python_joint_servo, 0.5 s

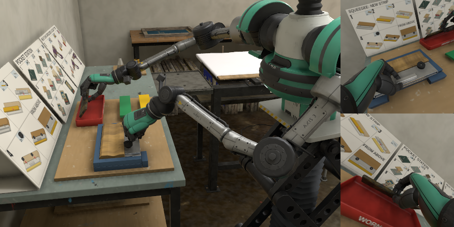R joints 62 70 -81 74 -23 -10 112, 640 -498 79, 56 -5 -82, 82 -9 57, 5, tips 14 37 124, 23 57 125, 7 58 125, -10 43 56, -22 42 51. L joints 40 6 -52 93 17 -69 60, 499 -135 65, -2 -42 -91, -99 10 -2, 1, tips 15 -35 125, 16 -57 126, 6 -45 65, -10 -43 57, -21 -41 52. Torso joints 324. Base. Camera 624 832 559, -22 -89 -40, -97 25 -1
right.servo_j([1.086, 1.216, -1.408, 1.283, -0.402, -0.168, 1.962])
right.gripper.move(0.005)
right.move_thumb(0.014, 0.037, 0.124)
right.move_index(0.023, 0.057, 0.125)
right.move_middle(0.007, 0.058, 0.125)
right.move_ring(-0.010, 0.043, 0.056)
right.move_little(-0.022, 0.042, 0.051)
left.servo_j([0.704, 0.106, -0.914, 1.620, 0.303, -1.202, 1.045])
left.gripper.move(0.001)
left.move_thumb(0.015, -0.035, 0.125)
left.move_index(0.016, -0.057, 0.126)
left.move_middle(0.006, -0.045, 0.065)
left.move_ring(-0.010, -0.043, 0.057)
left.move_little(-0.021, -0.041, 0.052)
torso.move(0.324)
base.move(0.000, 0.000, 0.000)

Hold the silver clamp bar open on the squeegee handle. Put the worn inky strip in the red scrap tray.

right.servo_j([0.895, 1.158, -1.209, 1.226, -0.579, -0.154, 2.052])
right.gripper.move(0.000)
right.move_thumb(0.015, 0.043, 0.122)
right.move_index(0.023, 0.053, 0.124)
right.move_middle(0.007, 0.054, 0.124)
right.move_ring(-0.011, 0.043, 0.056)
right.move_little(-0.022, 0.042, 0.052)
left.servo_j([0.705, 0.106, -0.913, 1.621, 0.304, -1.203, 1.045])
left.gripper.move(0.000)
left.move_thumb(0.017, -0.043, 0.122)
left.move_index(0.017, -0.051, 0.124)
left.move_little(-0.021, -0.041, 0.053)
